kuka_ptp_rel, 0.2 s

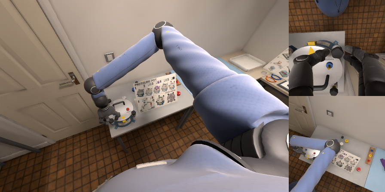R joints 90 10 -114 112 -67 -9 102, 564 89 167, 1 1 -100, 3 100 1, 44, tips 0 -34 177, 15 32 178, -15 32 178. Torso joints 878. Base. Head -19 50. Camera 130 -28 909, 60 -21 -77, -33 -95 0

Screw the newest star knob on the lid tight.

PTP_REL {A1 1.08, A2 -0.52, A3 -1.03, A4 -0.02, A5 1.05, A6 0.85, A7 -19.38}
SET_torso({t1 -2.0})
